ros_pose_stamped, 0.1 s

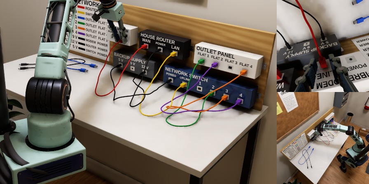R 559 464 987, 41 15 -90, -34 94 0, 32. Base. Camera -345 -1007 1492, 52 75 -41, 83 -55 4
pose: {position: {x: 0.5592, y: 0.4639, z: 0.9874}, orientation: {x: -0.170, y: 0.959, z: 0.040, w: 0.222}}
gripper: {position: 0.0320}
base: {forward: 0.0000, left: 0.0000, turn_left: 0.000}

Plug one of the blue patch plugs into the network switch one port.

pose: {position: {x: 0.5577, y: 0.4630, z: 0.9895}, orientation: {x: -0.170, y: 0.959, z: 0.040, w: 0.222}}
gripper: {position: 0.0344}
base: {forward: 0.0002, left: 0.0001, turn_left: 0.000}
